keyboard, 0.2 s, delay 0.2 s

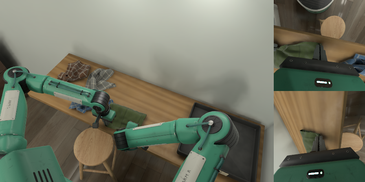R -10 904 416, 21 80 56, -31 59 -74, 3. L -160 907 462, 0 100 0, -91 0 41, 2. Base. Camera 927, 0 80 60, 100 0 0

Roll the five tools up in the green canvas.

-
